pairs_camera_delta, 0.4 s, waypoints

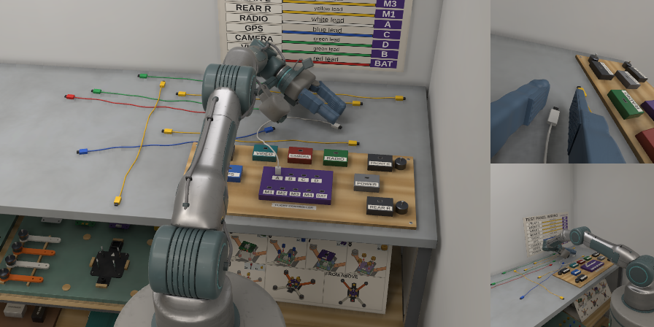R 223 -119 1883, 76 62 -19, -56 48 -68, 30. Base. Camera 1964, -3 -76 -65

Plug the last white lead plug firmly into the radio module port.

position x=+1 y=+6 z=+5 rotation rx=-0.4 ry=-0.3 rz=-0.4 | base forward=+0 left=+0 turn_left=+0.0
